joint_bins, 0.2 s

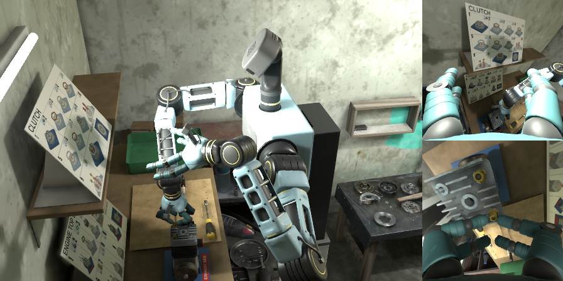R joints 90 10 -113 98 89 -72 111, 372 4 206, -4 -9 -100, 92 -39 0, 11, tips 19 -14 108, 19 14 108, -19 11 108, -19 -11 108. L joints 10 70 41 144 -80 68 -58, 385 204 640, 74 -59 -32, -54 -81 24, 112, tips 19 66 131, 19 -66 131, -19 -66 131, -19 66 131. Torso joints 867. Base. Camera 399 1167 1305, -11 -83 -55, -99 16 -3

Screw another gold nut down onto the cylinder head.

132 127 125 129 123 131 43 28 128 128 128 128 128 128 128 130 128 128 126 128 129 129 128 127 129 128 128 255 128 128 128 128 128 128 128 128 128 128 128 128 127 128 128 128
